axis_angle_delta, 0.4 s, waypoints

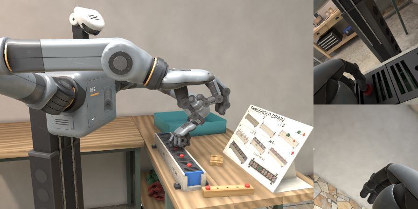R 587 -345 426, 45 22 -87, 79 37 50, 31, tips 17 23 124, 26 71 124, 6 70 124, -13 40 66. L 388 283 81, 0 -1 -100, 71 71 -1, 16, tips 17 -23 107, 26 -68 106, 6 -44 75, -13 -40 66. Base. Camera 645 -904 565, -30 93 -21, 95 31 0

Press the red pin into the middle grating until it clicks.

right position: 0.2 0.1 0.0; rotation: -0.58 0.82 0.03 0.1; thumb: 0.0 0.0 0.0; index: -0.1 -0.1 0.0; middle: 0.0 0.0 0.0; ring: 0.0 0.0 0.0
left position: 0.1 0.2 -1.5; rotation: -0.02 -0.99 -0.11 0.6; gripper: 1.8; thumb: -0.1 0.0 0.1; index: 0.0 -0.2 0.5; middle: 0.0 0.0 0.0; ring: 0.0 0.0 0.0
base: 0.0 0.0 0.0
